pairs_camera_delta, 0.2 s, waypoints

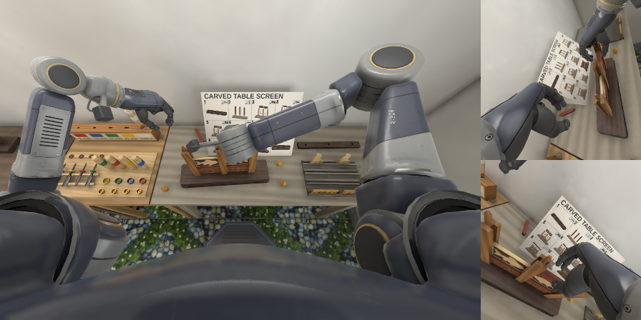R -28 -40 566, 2 45 89, -8 -89 45, 27, tips 14 26 125, 24 68 125, 6 68 126, -10 43 57, -22 41 52. L -255 -117 523, 0 48 88, -80 53 -28, 25, tips 14 -27 125, 24 -67 125, 7 -67 126, -10 -40 66, -21 -39 59. Base. Head 0 62. Camera 713, 0 -47 -88

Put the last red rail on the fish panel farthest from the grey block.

R: position x=+4 y=-19 z=-36 rotation rx=-0.1 ry=-0.4 rz=-0.9 grip=+3 thumb thumb_x=+1 thumb_y=-2 thumb_z=-1 index index_x=+0 index_y=+1 index_z=+0 middle middle_x=+0 middle_y=+2 middle_z=+0 ring ring_x=+0 ring_y=-2 ring_z=+4 little little_x=+1 little_y=-1 little_z=+3 | L: position x=+7 y=-47 z=+27 rotation rx=+0.4 ry=+1.2 rz=+2.2 grip=-1 thumb thumb_x=+0 thumb_y=+0 thumb_z=+0 index index_x=+0 index_y=+0 index_z=+0 middle middle_x=+0 middle_y=+0 middle_z=+0 ring ring_x=+0 ring_y=+0 ring_z=+0 little little_x=+0 little_y=+0 little_z=-1 | base forward=+0 left=+0 turn_left=+0.0
